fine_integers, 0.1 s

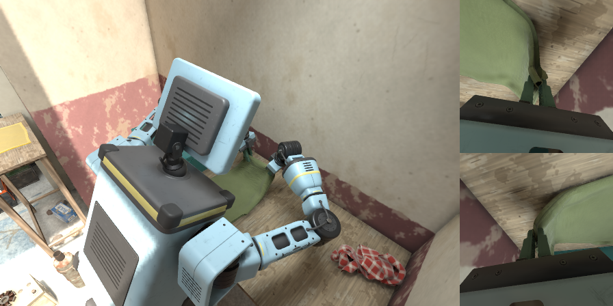R 578 -61 118, 11 34 -93, -99 5 -10, 7. L 578 74 118, 9 -34 -94, 100 0 9, 11. Base. Camera -125 -456 924, 54 51 -66, 70 -71 2
57807,-6136,11827,-19496,20211,2489,711,57767,7390,11775,20068,19835,-2527,1131,0,0,0

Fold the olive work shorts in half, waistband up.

55894,-6088,13541,-19208,20044,1845,502,55922,7489,13592,19715,19639,-1973,676,-3,16,0
